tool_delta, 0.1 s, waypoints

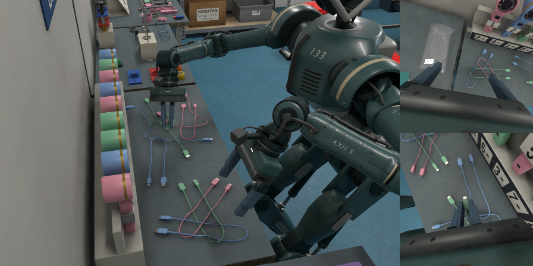R -110 694 1046, -2 86 -52, -100 0 4, 11. L 65 571 607, -51 85 -10, -21 -1 98, 110. Base. Camera 791, 0 57 82, 100 1 0

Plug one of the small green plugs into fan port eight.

R440519461479500537489 L500500501 B500500500
